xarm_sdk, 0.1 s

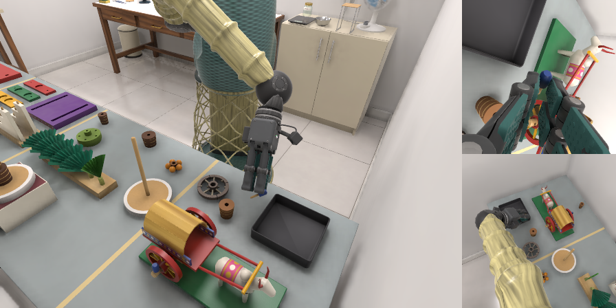R 880 120 128, 71 -13 -69, 64 -27 72, 11. Camera 1322 95 581, -77 -6 -64, -8 100 2
arm.set_servo_cartesian([879.8, 120.0, 128.1, 133.7, -6.2, 73.5])
arm.set_gripper_position(87)

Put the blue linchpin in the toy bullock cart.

arm.set_servo_cartesian([877.0, 97.8, 126.0, 134.1, -20.7, 57.5])
arm.set_gripper_position(51)
